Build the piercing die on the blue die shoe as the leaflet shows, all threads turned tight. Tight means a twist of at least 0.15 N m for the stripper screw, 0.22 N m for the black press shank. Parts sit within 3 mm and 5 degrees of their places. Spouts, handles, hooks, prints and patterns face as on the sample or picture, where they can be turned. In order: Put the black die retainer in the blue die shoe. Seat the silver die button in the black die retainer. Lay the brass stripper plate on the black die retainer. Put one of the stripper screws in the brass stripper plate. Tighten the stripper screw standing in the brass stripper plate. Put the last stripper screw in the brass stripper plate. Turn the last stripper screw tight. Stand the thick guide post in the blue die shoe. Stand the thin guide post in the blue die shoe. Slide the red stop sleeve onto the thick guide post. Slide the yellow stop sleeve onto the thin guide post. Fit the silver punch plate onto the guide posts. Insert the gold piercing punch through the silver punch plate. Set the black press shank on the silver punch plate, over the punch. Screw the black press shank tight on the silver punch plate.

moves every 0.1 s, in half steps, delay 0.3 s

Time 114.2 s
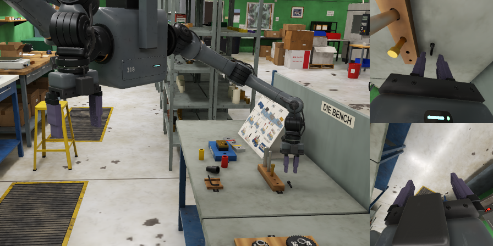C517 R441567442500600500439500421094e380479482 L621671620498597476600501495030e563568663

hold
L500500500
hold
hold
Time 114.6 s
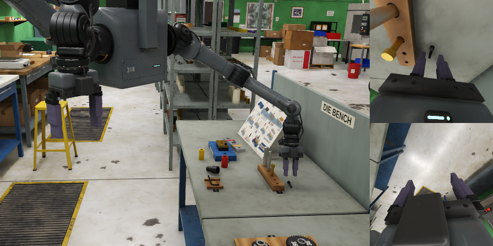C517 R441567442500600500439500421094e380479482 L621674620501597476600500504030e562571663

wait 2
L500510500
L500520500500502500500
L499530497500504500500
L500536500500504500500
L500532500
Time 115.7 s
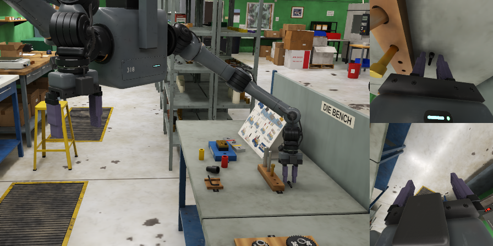C517 R441567442500600500439500421094e380479482 L621682619500597476600500501030e562574656

L499500502500500500470
hold
L500500500
hold
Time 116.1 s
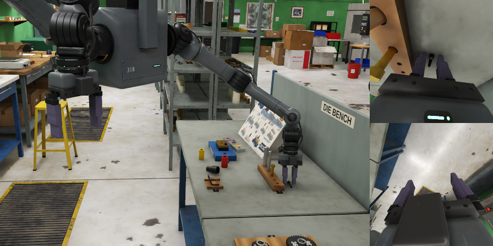C517 R441567442500600500439500421094e380479482 L621683619500597476600500501030e562575655

hold
hold
hold
hold
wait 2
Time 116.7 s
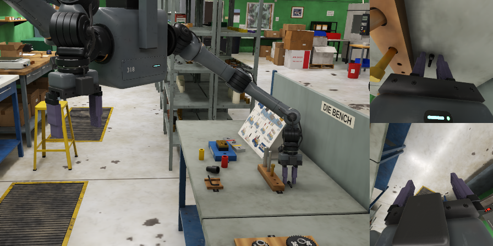C517 R441567442500600500439500421094e380479482 L621683620500597476600500501027e562575655

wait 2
L500488500
L500470500
L501446503
L502422501
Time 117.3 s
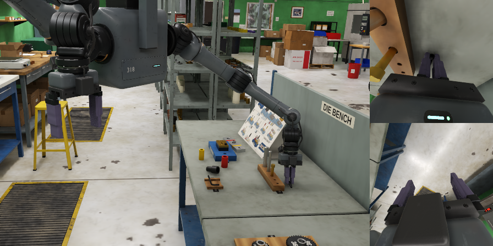C517 R441567442500600500439500421094e380479482 L621683620500597476600500501012e562575655

L500404500
L500396500
L500396500
L500396500
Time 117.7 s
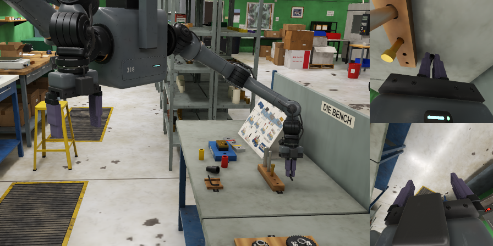C517 R441567442500600500439500421094e380479482 L621672620501597476600500501012e562570665

L500402500
L500414500
L498440499
L501462498
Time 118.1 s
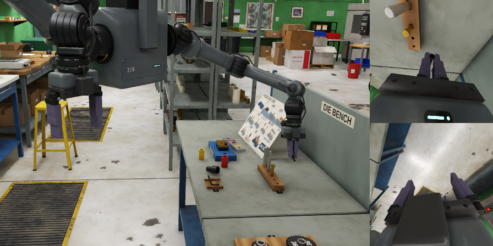C517 R441567442500600500439500421094e380479482 L621646620501597476600500501012e562558676

L501484498
hold
L500500500
hold
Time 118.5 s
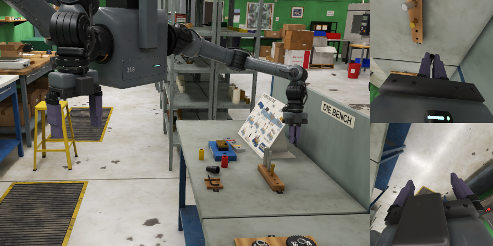C517 R441567442500600500439500421094e380479482 L621634620500597476600500501012e562555678

L499500502
L497506509502504501500e501492504
L494520532510510501500
L489534564521518501500
L478550602534528501500
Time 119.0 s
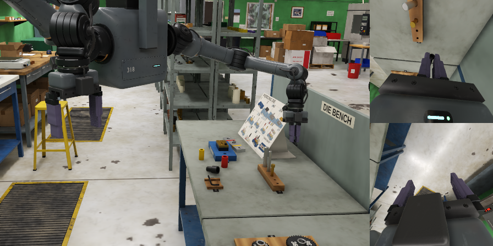C517 R441567442500600500439500421094e380479482 L621634620500597476600500501012e562554678

L466560643551544500500
L456552662561554495500
L451534652561554489500
L451518631554550484500
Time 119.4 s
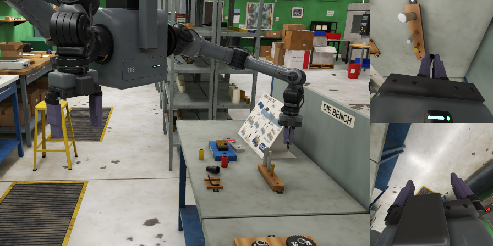C517 R441567442500600500439500421094e380479482 L617643637497600496599502483012e562553679

L454508611546544482500
L454498598541538480500
L451490589537534479500
L451486576530530481500
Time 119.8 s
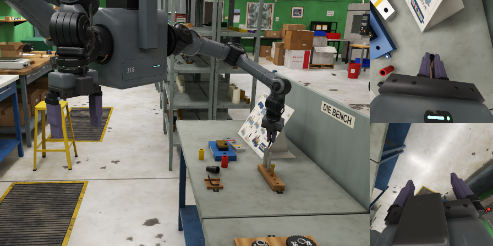C517 R441567442500600500439500421094e380479482 L605649672515590540584510446012e555547691

L455484563523524482500
L462484549517518487500
L472488533511512491500
L485492518506508494500
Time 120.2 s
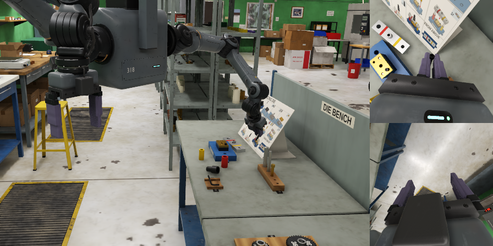C517 R441567442500600500439500421094e380479482 L596647687536577553572513432012e551540698

hold
L500500500
hold
L500500500
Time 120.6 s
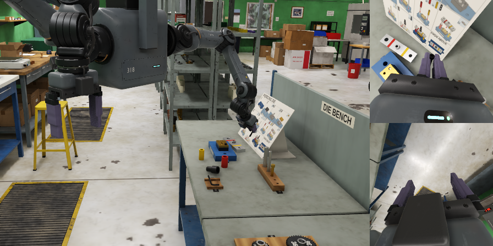C517 R441567442500600500439500421094e380479482 L591645693546570555567513427012e547534702

hold
L497500503501500498500
L486500510504500493500
L470500519506502487500
L452496528508502482500
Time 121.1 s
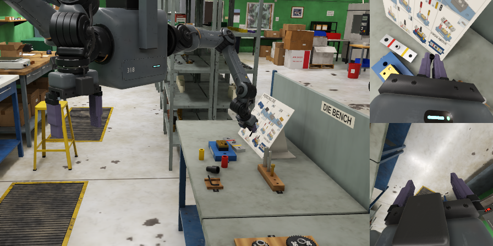C517 R441567442500600500439500421094e380479482 L591645693546570555567513427012e547534702

L434484539510500476500
L419474546511498474500e480482516
L406462553512494472500e477478520
L395446562515490469500
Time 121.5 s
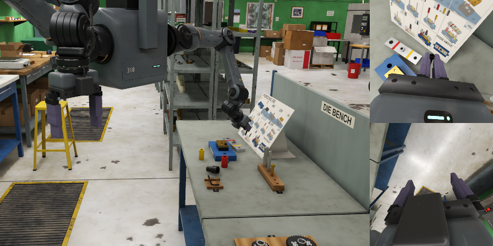C517 R441567442500600500439500421094e380479482 L583644698554561558568510427012e547534703

L394442557517488476500
L414444547515488482500
L435452537511488485500
L459472522507492492500
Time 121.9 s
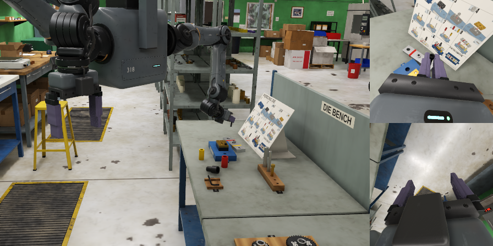C517 R441567442500600500439500421094e380479482 L562635709561544566572502431012e543530706

L483490507
L497498501503500499500
hold
hold
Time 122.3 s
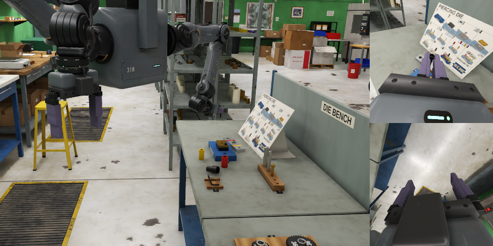C517 R441567442500600500439500421094e380479482 L550626716560533573577500437012e541527707

L500510500
L500522500
L500542500
L500562500
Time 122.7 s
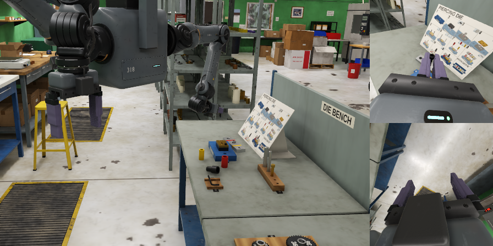C517 R441567442500600500439500421094e380479482 L550627716560532573577500436012e541528707

L501580498
L499588497497498501500
L498582499
L500570500499500502500e506564475
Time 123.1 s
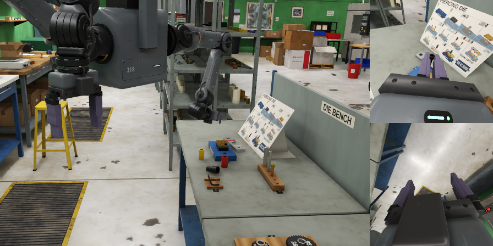C517 R441567442500600500439500421094e380479482 L550637716560532573577500436012e544536705

L500550500
L501530498
L497512501
hold
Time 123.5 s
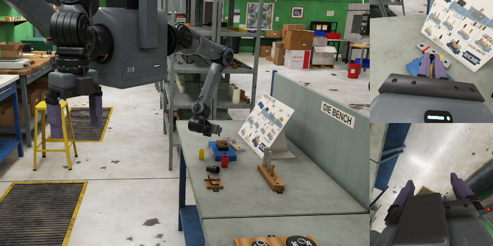C517 R441567442500600500439500421094e380479482 L550654716560533573578500437012e546552699

L500500500
hold
hold
hold
hold
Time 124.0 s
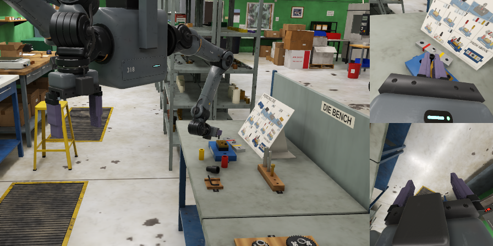C517 R441567442500600500439500421094e380479482 L550657716559533573578500437012e546556698

L502508501501500498500
L502514501
L500518500
L502518501
L502520501
L500524500
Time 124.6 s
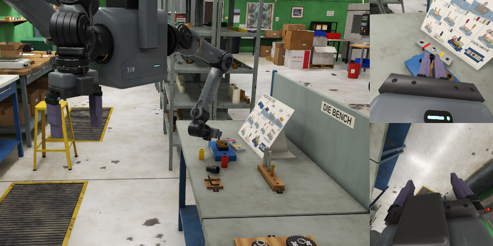C517 R441567442500600500439500421094e380479482 L550659716560532573578500437012e545557698

L500524500
L500518500
L500510500
hold
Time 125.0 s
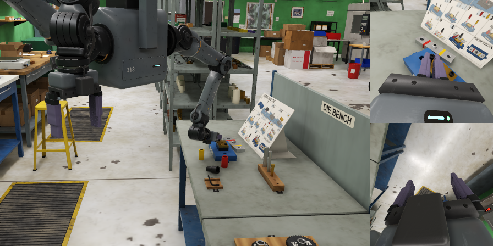C517 R441567442500600500439500421094e380479482 L550664716560532573578500437012e543563696

hold
hold
L500500500501500498515
hold
L500500500500500500500
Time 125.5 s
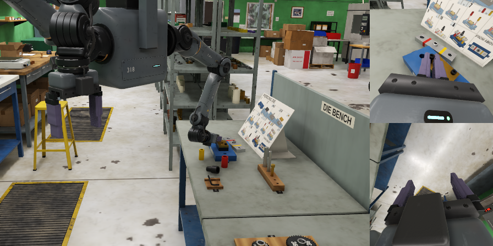C517 R441567442500600500439500421094e380479482 L550665716560533573578500437012e543564696

hold
hold
hold
hold
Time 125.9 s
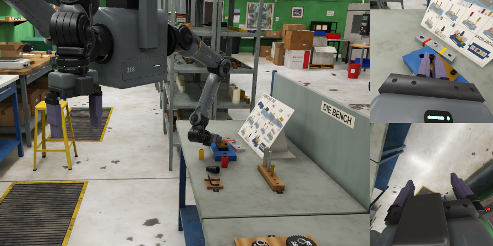C517 R441567442500600500439500421094e380479482 L550665716560532573578499437020e543564696

hold
L500500500497500503500
L500500500494500506500
L502500501486500510500
L501502503480500516500
L503500503476500521500
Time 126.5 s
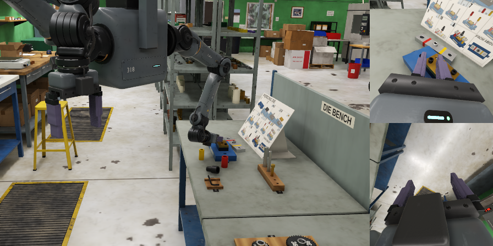C517 R441567442500600500439500421094e380479482 L550666716560533573578500437027e543563696

L503500503473500523500
L501500503471500522500
L502500501471500522500
L502500501473500523500
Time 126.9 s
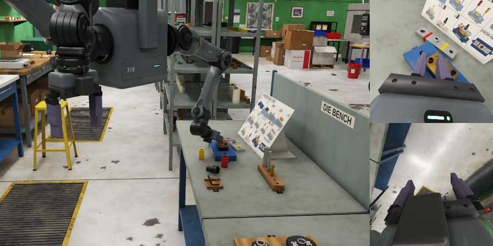C517 R441567442500600500439500421094e380479482 L551666717554552566578500437027e543550702

L500500500473500523500
L498498499471500522500
L500498500471500522500
L500498500473500525500
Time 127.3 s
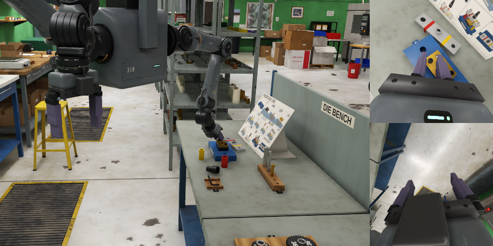C517 R441567442500600500439500421094e380479482 L551666717545571555578500437027e544540704

L501498498473500525500
L500500500471500524500
L499502502471500522500
L498504499473500523500
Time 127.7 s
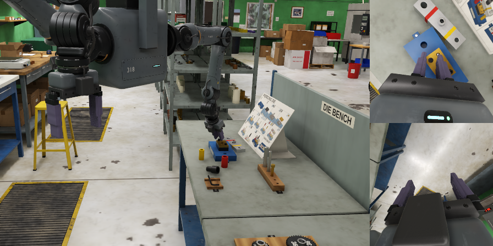C517 R441567442500600500439500421094e380479482 L551665717529589536578500437027e543525706

L497506495473500523500
L497508495474500521500
L496508494477500520500
L496506494483500513500
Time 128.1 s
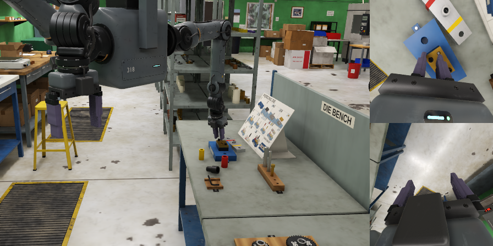C517 R441567442500600500439500421094e380479482 L551666717513598516578500437027e542521706

L497504497491500508500
L498502499496500505500
hold
hold
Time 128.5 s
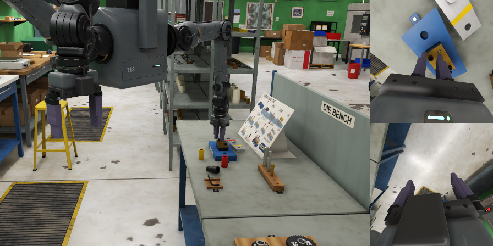C517 R441567442500600500439500421094e380479482 L550667716502600502578500437027e542522706

hold
L499500502500460500500
L499500502500418500500
L498500499500402500500
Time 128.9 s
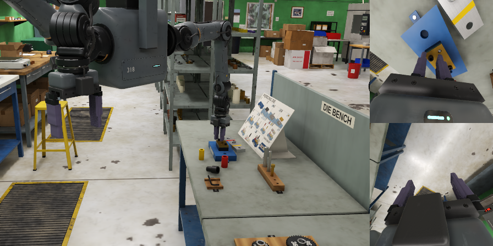C517 R441567442500600500439500421094e380479482 L550667716499600500578501437027e543523706

L501502498501400498500
L500502500500400500500
L499500502500402500500
L500500500500402500500
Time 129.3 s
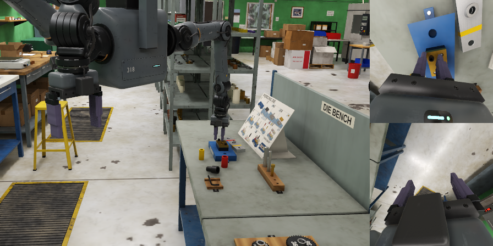C517 R441567442500600500439500421094e380479482 L550667716499600500598501481027e542523706

L498500499500400500500
L500500500500400500500
L500500500500402500500
L499500502500402500500
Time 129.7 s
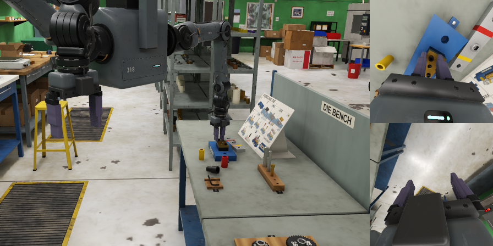C517 R441567442500600500439500421094e380479482 L550668716500600500579500561027e541523706

L500500500500400500500
L500500500500400500500e492500506
L500500500500408500500
L500500500500444500500
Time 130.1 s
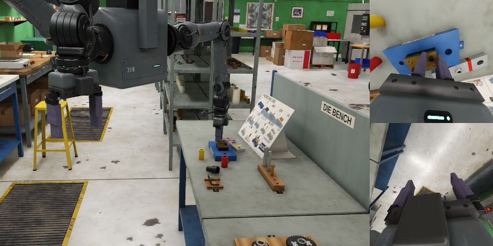C517 R441567442500600500439500421094e380479482 L550668716500600500516500599027e541523707

L499500502500480500500
hold
L500500500500500500473
hold
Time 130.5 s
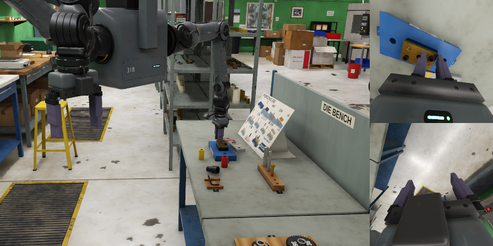C517 R441567442500600500439500421094e380479482 L550668716500600500465500594027e540523707

hold
hold
hold
hold
L499500502500508500500
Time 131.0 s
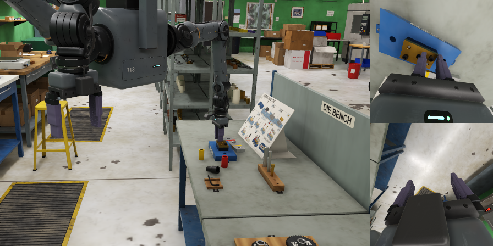C517 R441567442500600500439500421094e380479482 L550668716500600500463500593024e540523707

L499500502500546500500
L499500502502588501500
L499500502500606500500
L499500502500608500500
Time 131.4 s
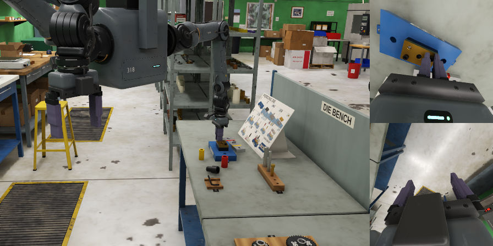C517 R441567442500600500439500421094e380479482 L550668716500600500465500594012e540523707

L499500502500608500500
L499500502500610500500
L499500502500610500500
L499500502500608500500
